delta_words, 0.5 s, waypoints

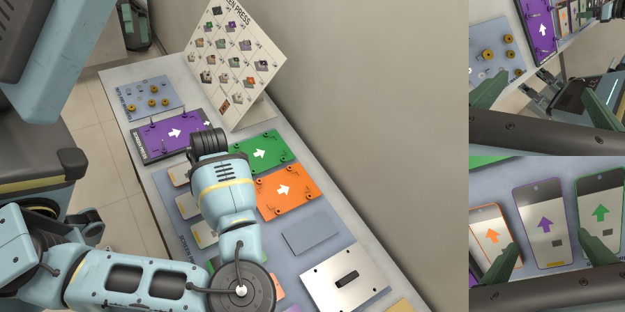R 1 723 361, 1 100 1, 47 0 -88, 88. L -226 561 777, 16 66 -73, -13 -72 -68, 110. Base. Camera 1631, 9 83 55, 99 -10 0

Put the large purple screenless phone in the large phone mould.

R left 1 down 41 tipaway 0 L right 0 B500500500
